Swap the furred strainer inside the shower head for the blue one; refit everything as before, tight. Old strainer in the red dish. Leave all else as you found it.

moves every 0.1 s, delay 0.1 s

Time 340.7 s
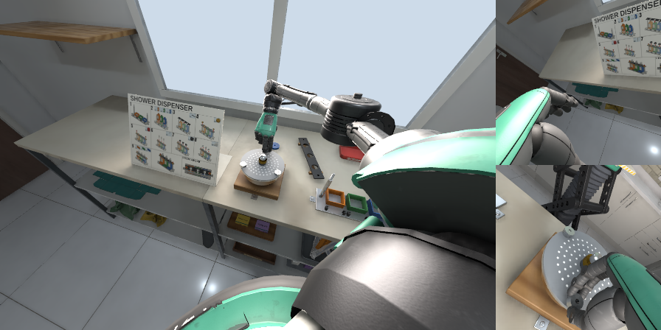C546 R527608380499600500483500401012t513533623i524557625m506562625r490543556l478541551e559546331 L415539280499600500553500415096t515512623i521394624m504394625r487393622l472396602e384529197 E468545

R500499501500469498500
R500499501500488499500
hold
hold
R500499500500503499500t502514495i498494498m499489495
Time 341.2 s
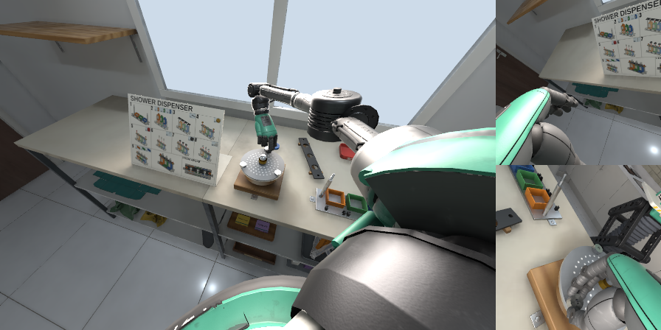C546 R527609380500600500531500405012t513532624i524557625m506562625r490543556l478541551e552544331 L415539281499600500553500415096t515512623i521394624m504394625r487393622l472396602e384529197 E468545

R500499500500505499500t501507498i499497499m500495498
R501499500500512500500t500499500i500501500m501500500
R500499500500520500500m500501500
R500500500500535500500t500499500i500502500m500501500
R500501499500548501500t501498500i500502500m500501500
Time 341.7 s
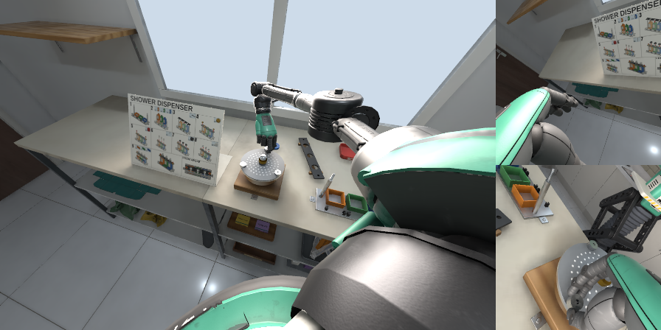C546 R527608380500600500516500401016t512530624i524558625m507564626r490543556l478541551e553544331 L415539280499600500553500415096t515512623i521394624m504394625r487393622l472396602e384529197 E468545

R501501499501556501500t501496500i500504500m500503500
R501500499501557501500t501494500i500511500m500507499r500500503l500500503e560503488
R500499500500558501500t501495500i499512500r500499503l500499503
R500499499500558502500i499507500m500503500r500498507l501498506e562494478
R500500499501557501500t501499501r500499503
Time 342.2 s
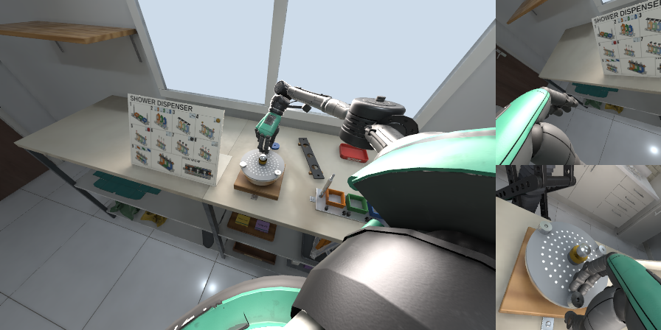C546 R527609380501600500431501427030t514525624i524569625m507570625r490542558l478541553e575546327 L415539280499600500553500415096t515512623i521394624m504394625r487393622l472396602e384529197 E468545

R500500498501557501500r500500502l500500503
R499500498501556502500r500500502l500500502
R500499499501555502500
R500499499501549501500r500500502
R499499498501544501500r500500502l500500501
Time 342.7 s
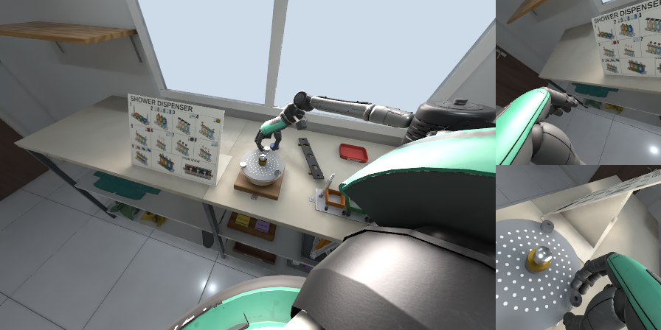C546 R527609380501600500401501517033t514524625i524571625m507571625r490541563l479539558e600541313 L415539281499600500553500415096t515512623i521394624m504394625r487393622l472396602e384529197 E468545

R498500498500540501500
R498500499500538501500
R498500499500539501500r500499501
R499500500500541501500
R499499501500543500500
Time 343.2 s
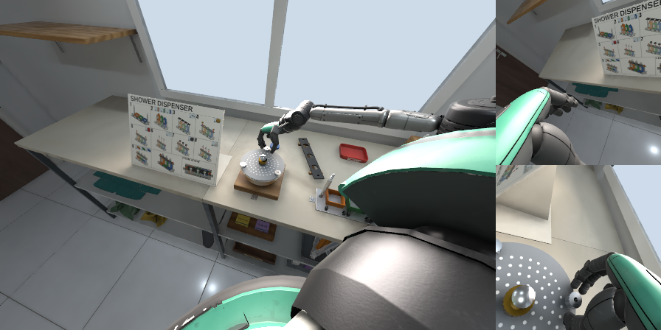C546 R527609379500600500437500577033t514524625i524571625m507571625r490541565l478539559e606537308 L415539281499600500553500415096t515512623i521394624m504394625r487393622l472396602e384529197 E468545

R499499501500548500500
R499500501501554500500e477511520
R499500502501558500500
R499499503500558499500
R500499502499558499500
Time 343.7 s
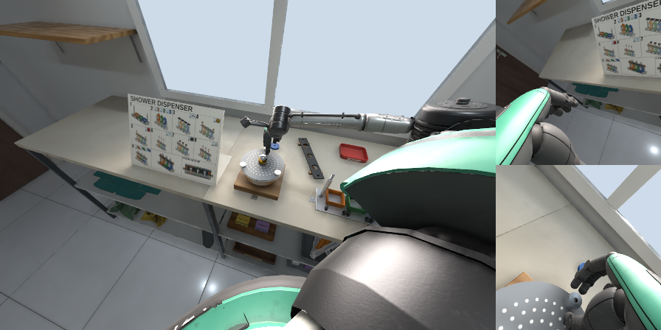C546 R527608380499600501517500598033t514524625i524571625m507571625r490540566l478539559e598542315 L415539281499600500553500415096t515512623i521394624m504394625r487393622l472396602e384529197 E468545

R500500501500558499500e453516524
R501500500500558499500
R501499500500554499500
R500500499499536499500
hold
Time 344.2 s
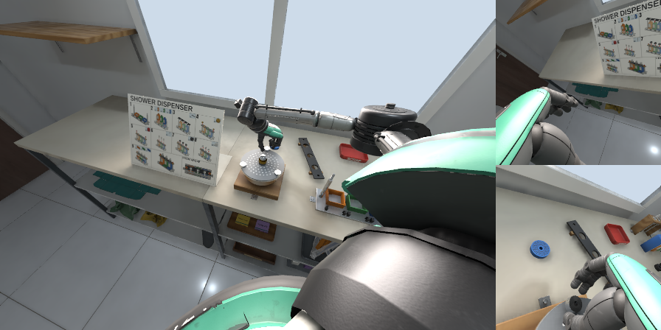C546 R527608380500600501592500540032t514524625i524571625m507571625r490540566l478539559e577550325 L415539280499600500553500415096t515512623i521394624m504394625r487393622l472396602e384529197 E468545

R500500499499503500500
hold
hold
Rt501506500i500497501m500495500
R500500500
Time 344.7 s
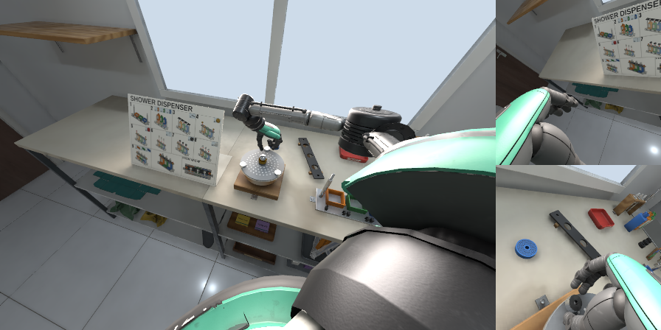C546 R527608380500600500596500527032t514524625i524571625m507571625r490540566l478539559e573551326 L415539281499600500553500415096t515512623i521394624m504394625r487393622l472396602e384529197 E468545

Rt500506500i500496500m500495500
Rt500505500i500494500m500495500
Rt500502500i500494500m500495500
Rt500500499i500495500m500495500
Ri500494500m500499500
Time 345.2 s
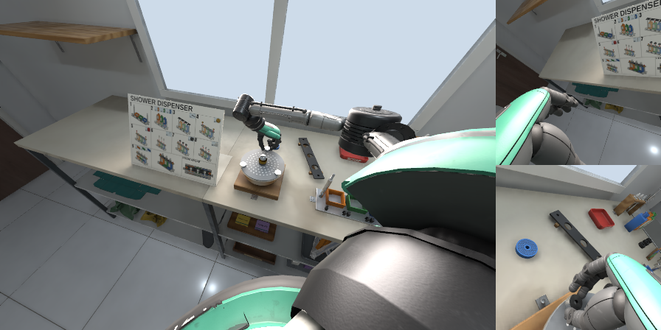C546 R527608380500600500596500527019t515530625i524564626m507563625r490540566l478539559e573551326 L415539280499600500553500415096t515512623i521394624m504394625r487393622l472396602e384529197 E468545

Ri500494500
Ri500494500
Ri500493499
Rt500505499i499497499m500497499
Rt501513497i498495497m499493497r500501498l501500498
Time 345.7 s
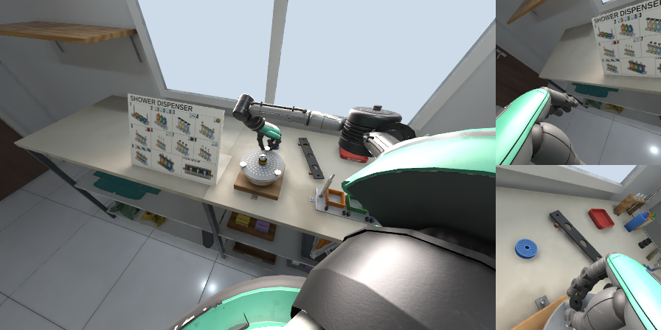C546 R527608380500600500596500527016t515528624i524556626m507562626r490540566l478539559e573551326 L415539280499600500553500415096t515512623i521394624m504394625r487393622l472396602e384529197 E468545

Rt502520494i498492496m499491496r500500497
Rt502520493i498490496m499491496l501500497
R500499499500495500500t501513496i499493498m500494498r500500497
R500499499500488500500m500493498r500500497l500500498
R500499500500474500500r500500497l500500498
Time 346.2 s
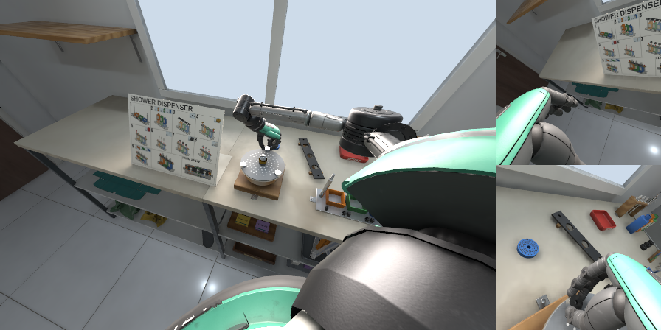C546 R527608380500600500595500532013t515531624i524557626m506561625r491540562l479539556e574551326 L415539280499600500553500415096t515512623i521394624m504394625r487393622l472396602e384529197 E468545

R500500500500458500500i498492497r500500497l500500498e533487490
R500500499500447500500
R500500498500443500500t500514496r500501497l500501498
R500500498499442500500t500516495i498492497m500493497l500501498
R501500497499442500500t500518494i498491496m500492496r499501498
